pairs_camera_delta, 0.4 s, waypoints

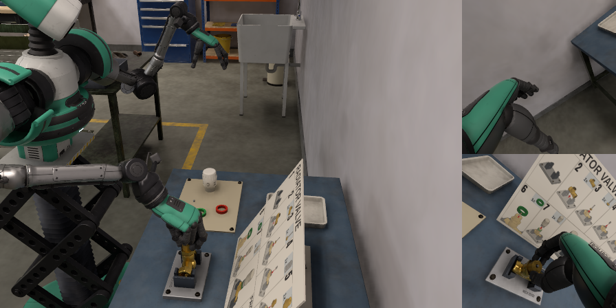R -103 206 933, 0 87 48, 99 7 -13, 16, tips 15 32 124, 23 62 125, 6 62 125, -10 40 59, -21 40 53. L -82 -329 1494, 0 88 48, -99 -5 10, 96, tips 15 12 123, 21 -106 124, 4 -106 125, -13 -107 122, -28 -104 102. Base. Camera 726, 0 -88 -48

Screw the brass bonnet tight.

R: position x=+0 y=+2 z=+1 rotation rx=-0.3 ry=+29.1 rz=+16.3 grip=-14 thumb thumb_x=+2 thumb_y=+19 thumb_z=-7 index index_x=-2 index_y=-10 index_z=-3 middle middle_x=+0 middle_y=-9 middle_z=-4 ring ring_x=+0 ring_y=+1 ring_z=-2 little little_x=+0 little_y=+1 little_z=-2 | L: position x=+0 y=+0 z=+0 | base forward=+0 left=+0 turn_left=+0.0
